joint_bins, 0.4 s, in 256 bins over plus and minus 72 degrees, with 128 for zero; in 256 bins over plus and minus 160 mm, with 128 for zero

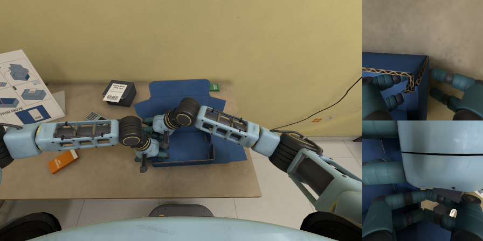R joints 46 18 -71 98 57 -57 -22, 422 122 72, 11 64 -76, -4 77 64, 0, tips 19 -1 105, 19 8 108, -19 6 107, -19 -4 107. L joints 63 49 -97 121 62 -65 -11, 343 101 6, 1 -20 -98, -5 98 -20, 24, tips 19 20 109, 19 -20 109, -19 -20 109, -19 20 109. Torso joints 672. Base. Head 0 56. Camera 123 0 601, 56 0 -83, 0 -100 0

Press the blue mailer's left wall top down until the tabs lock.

128 128 128 129 128 127 129 0 128 129 127 128 127 127 128 128 128 128 128 128 128 128 128 128 127 128 128 54 128 128 128 128 128 128 128 128 128 128 128 128 129 128 128 128 128 128
